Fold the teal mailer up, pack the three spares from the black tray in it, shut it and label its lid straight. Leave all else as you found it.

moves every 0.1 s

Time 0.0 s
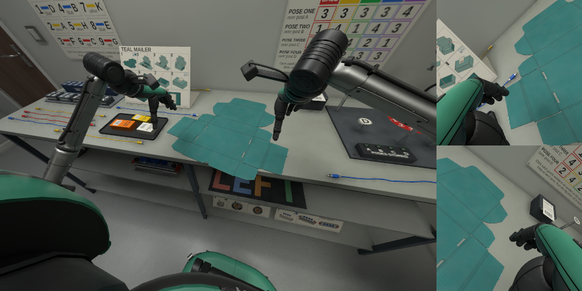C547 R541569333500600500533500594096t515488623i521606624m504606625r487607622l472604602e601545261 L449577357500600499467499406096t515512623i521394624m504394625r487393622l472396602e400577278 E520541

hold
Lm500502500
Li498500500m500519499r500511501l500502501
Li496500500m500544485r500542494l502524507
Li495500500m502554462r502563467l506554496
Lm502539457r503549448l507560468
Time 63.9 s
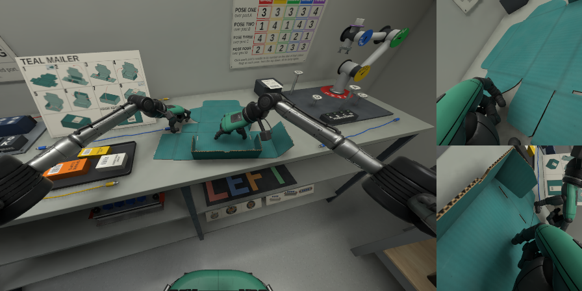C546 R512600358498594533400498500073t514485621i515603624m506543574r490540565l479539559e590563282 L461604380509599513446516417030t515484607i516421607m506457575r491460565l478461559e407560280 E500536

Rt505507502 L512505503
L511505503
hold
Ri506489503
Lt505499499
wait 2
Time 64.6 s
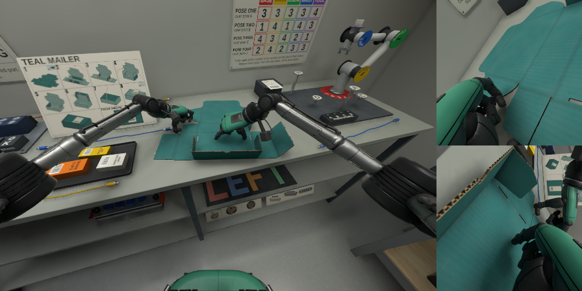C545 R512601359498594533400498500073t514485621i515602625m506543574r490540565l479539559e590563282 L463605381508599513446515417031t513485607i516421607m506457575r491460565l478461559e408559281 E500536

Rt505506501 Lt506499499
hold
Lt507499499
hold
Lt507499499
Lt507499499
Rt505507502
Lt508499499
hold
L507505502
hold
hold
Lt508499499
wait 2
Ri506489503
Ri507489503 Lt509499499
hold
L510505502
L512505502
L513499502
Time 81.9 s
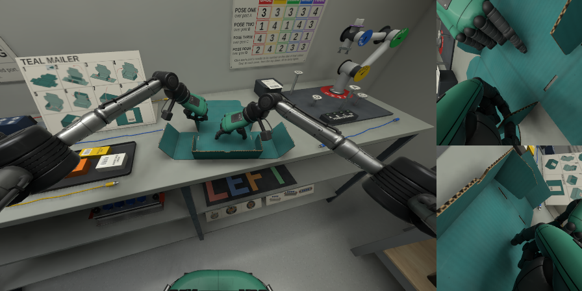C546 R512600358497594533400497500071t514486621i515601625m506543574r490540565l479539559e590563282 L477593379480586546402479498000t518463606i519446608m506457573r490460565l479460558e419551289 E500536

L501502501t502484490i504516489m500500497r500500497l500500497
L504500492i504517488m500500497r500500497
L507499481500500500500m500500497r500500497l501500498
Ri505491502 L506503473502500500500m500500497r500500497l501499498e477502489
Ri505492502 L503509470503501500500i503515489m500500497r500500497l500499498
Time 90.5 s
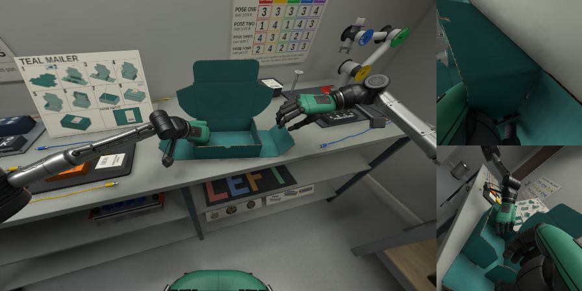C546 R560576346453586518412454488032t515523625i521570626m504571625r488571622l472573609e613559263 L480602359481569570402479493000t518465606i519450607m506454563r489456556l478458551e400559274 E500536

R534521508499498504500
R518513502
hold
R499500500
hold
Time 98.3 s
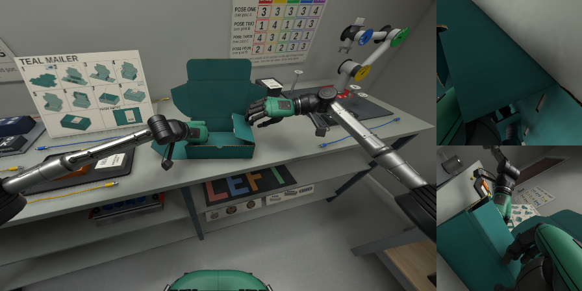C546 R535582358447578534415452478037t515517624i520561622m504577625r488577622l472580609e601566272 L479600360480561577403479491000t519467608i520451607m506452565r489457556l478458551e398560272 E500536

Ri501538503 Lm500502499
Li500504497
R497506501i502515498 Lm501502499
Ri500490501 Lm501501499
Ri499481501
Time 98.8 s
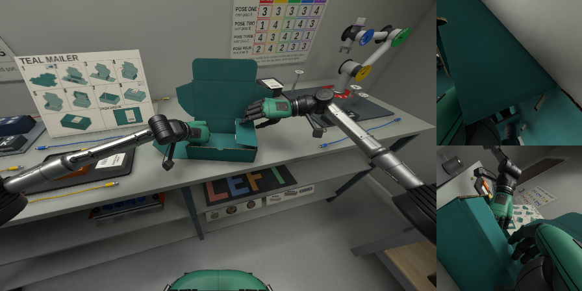C546 R533584358447578533415452478054t515517624i522595625m504577625r488577622l472580609e601567272 L480600360481561576402480491000t517465607i519450607m506453564r489457556l478458551e399560272 E500536

Ri499482501m499500500
Ri500489500 Lm500501499
Ri500493499
Rt501504500i500498499m500499500r500496500l500496500
Rt501510499i500497499m501497499
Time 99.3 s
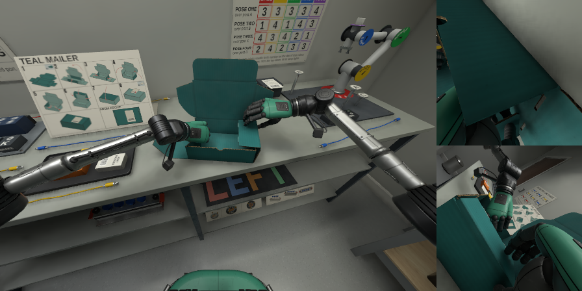C546 R533584358447578533415452478045t515517624i521577625m503577625r488576622l472579609e601567272 L480600360481561577402480492000t517465606i519450607m506453564r489457556l478458551e399560272 E500536

R499500500t501511499 Lt500484489i501506497
R492500498500503500500t500505499i500499500 L501502501503500500500t501480486i502510495
R485501495501506499500t500503500i500498500m500498500r500497500l500497500 L501500501506500500500i502510494
R486502495502508494500t500501500l500496500 L501499502508500500500
R489505496504507489500t501503500i500499500 L501499502509500500500
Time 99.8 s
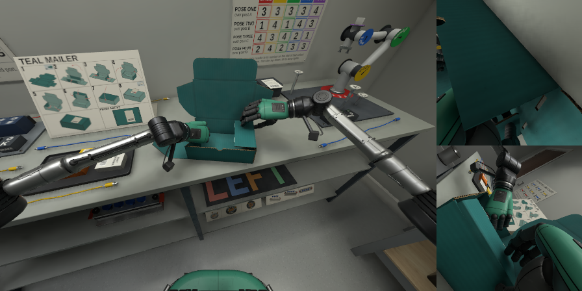C546 R530584357452579538412455484041t512518624i521576625m504573624r488571622l472573609e603567269 L480599360480558579402480490000t518465607i520451607m506453564r489457556l478458551e398561272 E500536

R492507497505507486500t503504500i500501500l500499500e511488496 L501500502t501480485
R493509497505508485500t504504500
R494510497506508485500
R495511497506508485500t504506500
R497511498507508485500t504511499i500498500m500499500
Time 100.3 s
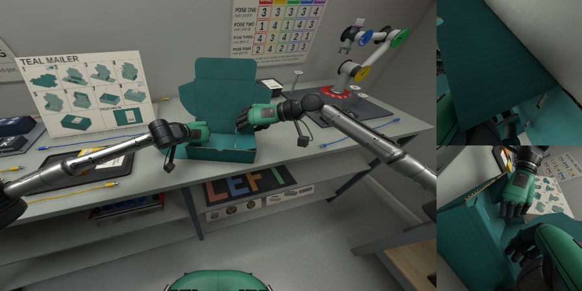C546 R528588356481583552402481494044t513516624i521577625m504572624r488571622l472572609e608562267 L480599361480555581402481490000t518465607i520451607m506453564r489457556l478458551e399562271 E500536

R499513498508509486500i500497500
R503520498510508488500t503510499i501495500
R505527498511507490500 Li502509495
R508528499508505494500
R505515502506502500500t501506499
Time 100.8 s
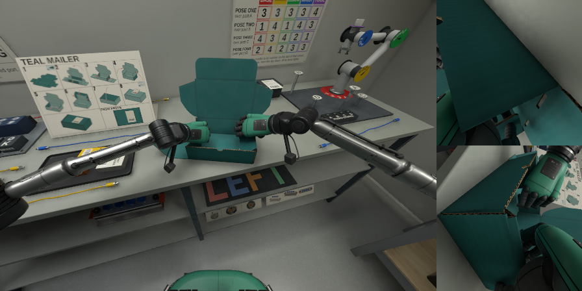C546 R530593355500574567400496505040t514521624i520579625m504572625r488571622l472572609e611561264 L480599361480555581402481489000t518465607i520451607m506453564r489457556l478458551e399562272 E500536

R507510502504500503500t501507499m500498500
R507511502503500504500
R508511502502501505500i501493500m500496499
R508510502500501506500t502506499i501492500
R508509502499501507500t502507499i501490499m500494498
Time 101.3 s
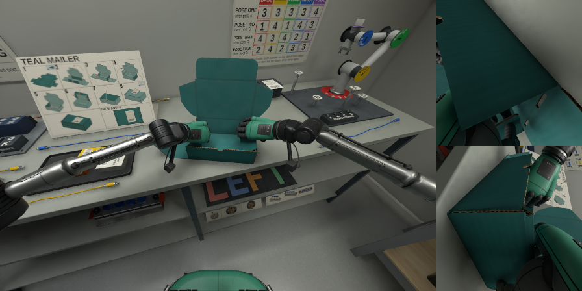C546 R531594355493570571401485504039t514524623i520581625m504574625r488571622l472572609e614562259 L480599361480555581402481490000t518465607i519451607m507453564r489457556l478458551e399562272 E500536

R508508503499501507500t502507499i501489499
Rt502507499i501488499m501493498
Rt502508498i500488499
R505507502t503509498m501492498
Rt503510498i500487499
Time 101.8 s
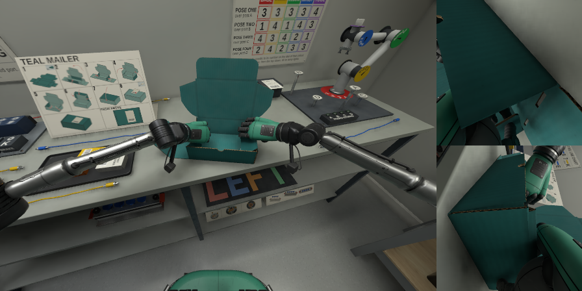C546 R532595355488569572403478504037t513526623i520580625m504574625r488571622l472572609e615563257 L480599361480555581402481490000t518464607i519450607m507453564r489457556l478458551e399562272 E500536

Rt503511498i500486499m500491498
Rt503511498
Rt503512498i500485498m501490498
R504506502499501498500t504513497i500484498m501490497 L500504500501501500500t502480484i502509496
R503505502499502497500t504514496i500483497 L500505500498501500500
R502505501499503496500t504515496m501489497 L500506499496500501500
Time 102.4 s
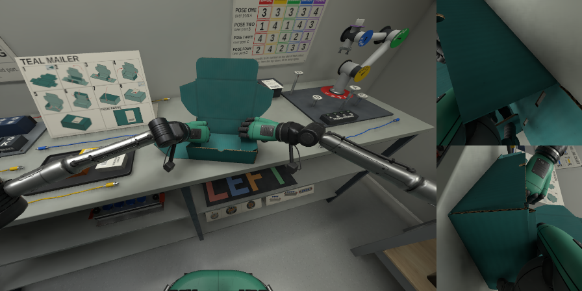C546 R532595355490569572402480506036t514526623i520579625m504574625r488571622l472572609e615563258 L480599361481557580402480491000t517464606i519450608m507453564r489457556l478458551e399561272 E500536

R502504501499503495500t504517496 L500507499496500501500
R501504501498503495500t504518495i500483497 L501507499497500500500
R502503501498503496500t504520494 L501507499498500500500
R503504501499502498500t504522493
R505505501500501500500
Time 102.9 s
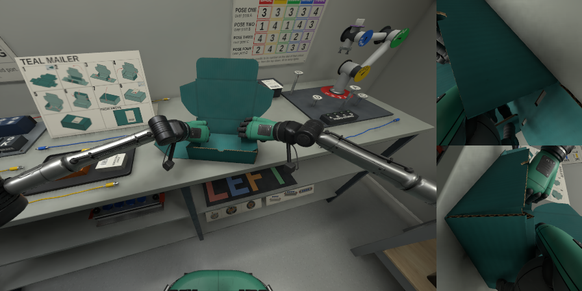C546 R531595355495569572402484509035t514525624i521578625m504573625r488571622l472572609e614563258 L480599360481559578402480491000t517464606i519450609m507453563r489457555l478458551e399560272 E500536

R506506501500501502500t504524492i499483497m500490497
R507506501499501502500
R507506501499501502500t505524492i499481497m500488496
R507506501499501502500
hold
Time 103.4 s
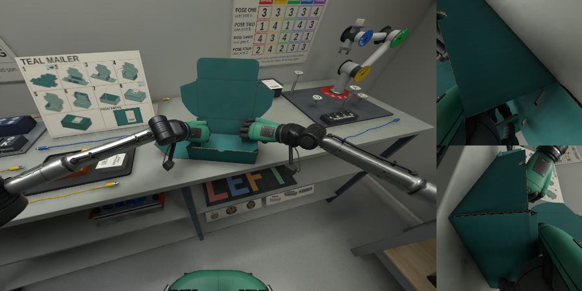C546 R533595355491569572403478508033t512528623i520578625m504574625r488571622l472572609e616563257 L480599360481559578402480491000t517464606i519450609m507453563r489457555l478458551e399560273 E500536

hold
Rt507521493m501487496 Li502510493
R505505502
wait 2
L498506499
Rt505516496i500485498m501490497 L495506499
R502503502497500497500t502506499i500495500m500497499 L494506499
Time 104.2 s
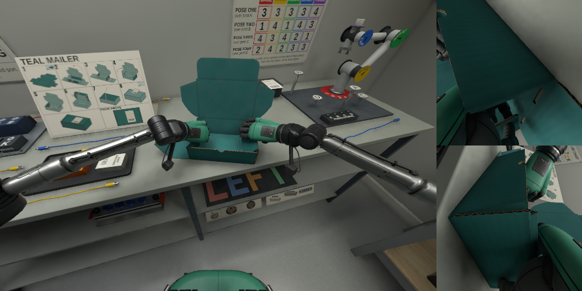C546 R533595355491569572403478508033t513528623i520578625m504574625r488571622l472572609e616563256 L479599360481560578402480491000t517464606i520449608m507453563r489457555l478458551e399560272 E500536

R500500502495498495500t500499500i500501500m500501500e497494510 L493507499
R497497503494497494500t500499500m500501500r500502500l500502500
R495495503494497494500t500499500i500501500m500502500r500503500l500503500
R494493502495497494500t500499500i500501500m500502500r500503500l500503500 L498507498501500501500
R494493501495497494500t499498499i500503500m500503500r500503500l500503500 L498506499502500500500
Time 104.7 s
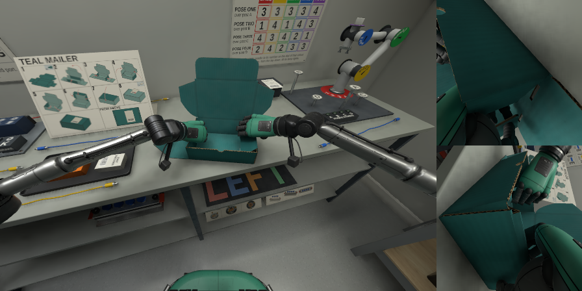C546 R531593355494575565401488505041t513523624i519582625m504576625r488573622l472575609e613560262 L478599360481560578402480492000t517463606i520448608m507454563r489457556l478458551e397560271 E500536

R495495500m500501500 L498506498503500500500
Rr500502500l500502500 L498507498
Rt500503499r500501500 L498507499503500501500e498501498
Rt500504499
hold
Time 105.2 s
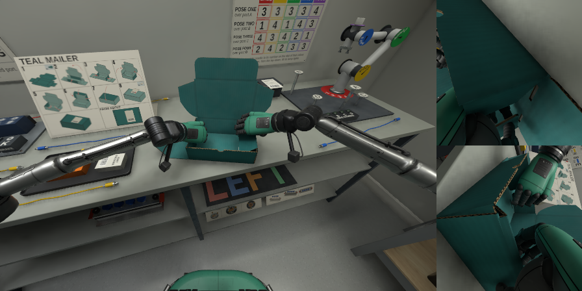C546 R530592355496577563400491504046t513520623i519584625m504577625r488576622l472578609e612560264 L478599360481559579402480491000t517463606i520448608m507453563r489457556l478458551e397559271 E500536

Rt500505500
L498507499502500500500
Rt499505500i500499500 L498507499500500500500
Rt499506499 L498508499499500500500
Ri500498500 L498509498498500501500
L498509498497500501500
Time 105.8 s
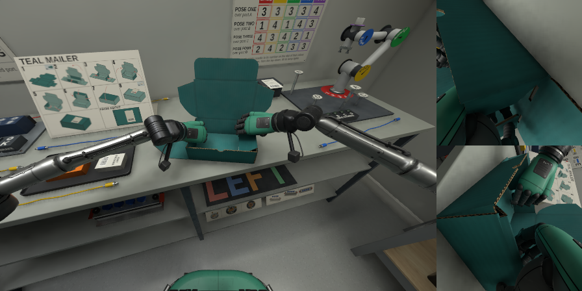C546 R530592355496577563400491504045t512521623i519585625m504577625r488576622l472578609e612560264 L477600359481561577402480492000t517463606i519448608m507453563r489457555l478458551e397558271 E500536

Rt500506499
L499508499
Rt500507499i501497500 L499508499500500500500
hold
hold
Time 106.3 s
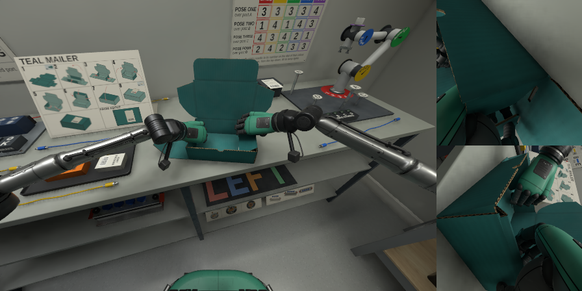C546 R530592355496577563400491504044t512521623i520584625m504577625r488576622l472578609e612560264 L477600359481563576403479492000t517463606i519448609m507453563r489457555l478458551e397558272 E500536

hold
R498500500499501498500t503501501i501499500m500498500r500498500l500498500 L498508499499500500500
R498500500498502496500t503504500i501497500m500499500r500499500l500499500 L498509498498500500500
R498499500498502495500t504517497i501490499m500496499
R499500500499502495500t504529491i500484498m500493498r500501500l500501500 L499508499
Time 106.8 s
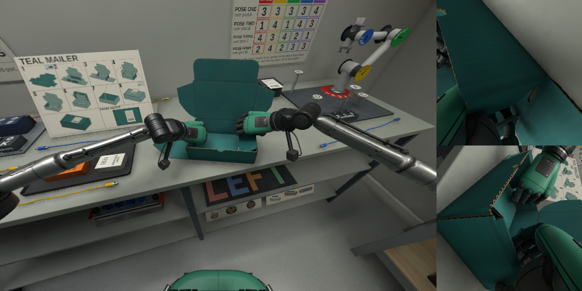C546 R530592354500579562400496506042t514522624i521581625m504575625r488575622l472577609e611559265 L477600359481564575402479492000t517463606i519448609m506453563r489457555l478458551e397558272 E500536

R499503500501501496500t504531489i500485498m500493498
R499506500503501498500t503529490i500486498m500492499r500499500l500499500
R499508500504501499500i500489498m500494499r500495500l500495500
R499509500505500499500t503522492i500490498m500494499r500493500l500494500 L501507499499500500500
R500509500504500501500t504522492i500489498m500495500r500494500l500494500 Lt503481486i502512492
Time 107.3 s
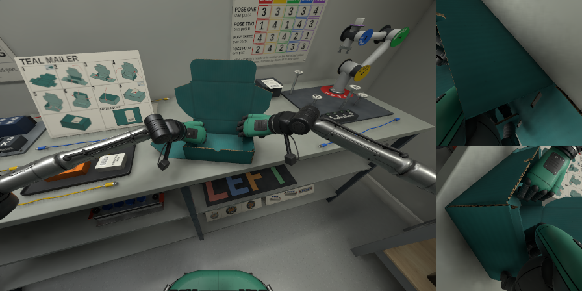C546 R531593355505575566400499508015t513537621i521569624m504566623r488571622l472573609e612560264 L477601359480563575403478492000t517463606i519449609m506453563r489456555l478458551e397558272 E500536

R501509500504500504500i500488497m501494499r500496500l500496500
R502509501503500506500
R503510501503500506500
R503510501502500506500t506518493m500493498
R503509501500500507500i499489497m500492497
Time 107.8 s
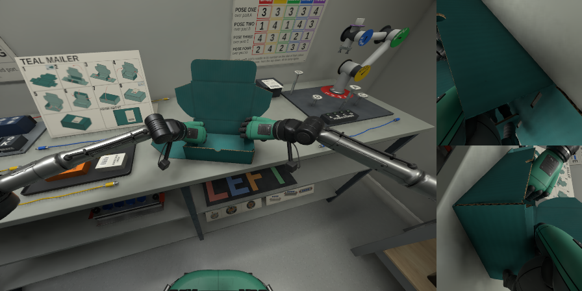C546 R532594355498570572401489508012t511540620i521568624m504567624r488567622l473569609e615561259 L477601359480563575403478492000t517464606i519449609m506453563r489456555l478458551e398558272 E500536

R503509501499499508500t507518493i499487497m500489496r500498500l500498500
R504508501499500507500
R504508501500500504500t508518493r500495499
hold
Rt509516494i499487496m501487495r500494498
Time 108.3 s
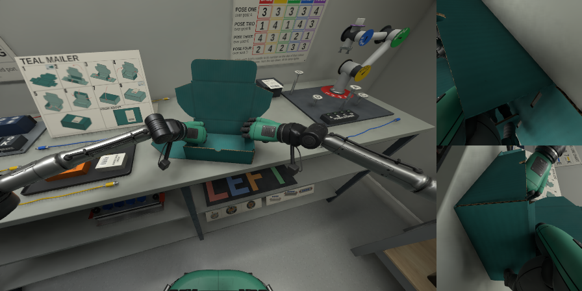C546 R533594354490568572402479507011t510542620i521568625m504567625r487567622l472567609e617561257 L477601359480563575403478492000t517464606i519449609m506453563r489456555l478458551e398558272 E500536

R502507502498501500500
hold
R503507502
R503508502
R503514502t510516494
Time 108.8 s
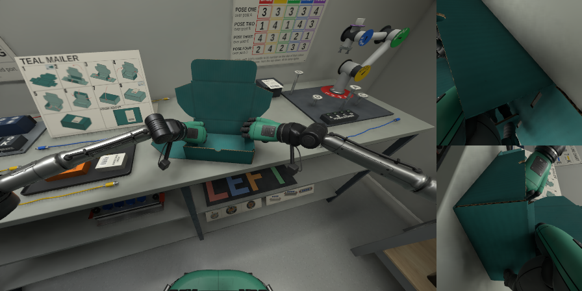C546 R533594354491569572403479507011t510542620i520567624m504567625r487567622l473567609e616561257 L477601359480563575403478492000t517464606i519449609m506453563r489456555l478458551e398558272 E500536

R503519502
R503514501
R503507501t508519491i500491497m500493498r501496499l500498500
R503505501t508520491i500490497m500492498
hold
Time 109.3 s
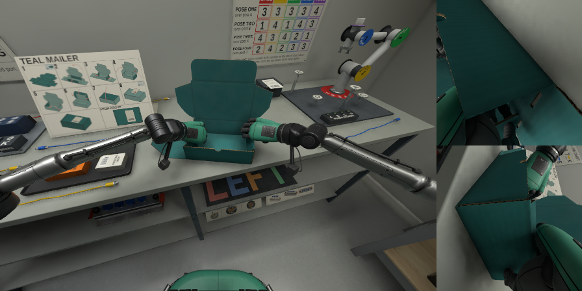C546 R533595354491569572403479508007t510543620i520565624m504565625r488567622l472568609e616561257 L477601359480563575403478492000t517464606i519449609m506453563r489456555l478458551e398558272 E500536

hold
Ri500489497m501490497l500497499
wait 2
R502510501t507515494i500492498m500492498l500498500 Lt504481487i503512491
R502515501t507512496i500494498m500493498r500497499
R502519501t506510497i500495499
R503522501t506508498i500497499m500495499
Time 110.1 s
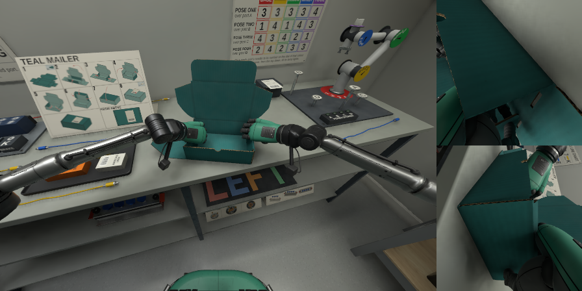C546 R533596355490568572403478508007t510542621i521563624m504564625r487566621l472568609e616561257 L477601360480563575403478492000t517464606i519449609m506453563r489457555l478458551e398558273 E500536

R503522501t506507498r500498500
Ri500499500l501498500
Rt506506498
Ri500501500m500498499r500498499
Rt506507498i500499500m500497499
